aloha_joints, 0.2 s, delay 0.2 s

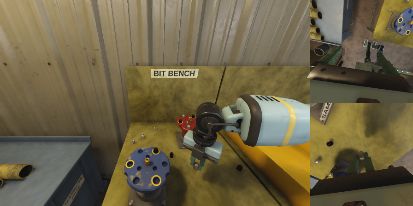R joints 142 37 -108 108 -77 80 -74, 488 -157 104, 1 0 -100, -62 -79 0, 18. L joints 36 133 36 113 -33 100 -138, 315 296 384, 0 0 -100, 0 -100 0, 110. Torso joints 338. Base. Head 0 24. Camera 229 0 473, 91 0 -41, 0 -100 0
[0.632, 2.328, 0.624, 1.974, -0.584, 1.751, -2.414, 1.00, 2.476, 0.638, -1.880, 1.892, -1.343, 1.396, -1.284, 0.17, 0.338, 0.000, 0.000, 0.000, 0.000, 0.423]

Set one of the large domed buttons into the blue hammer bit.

[0.634, 2.329, 0.625, 1.972, -0.583, 1.752, -2.415, 1.00, 2.561, 0.437, -1.787, 1.796, -1.203, 1.467, -1.179, 0.00, 0.337, 0.000, 0.000, 0.000, 0.000, 0.423]
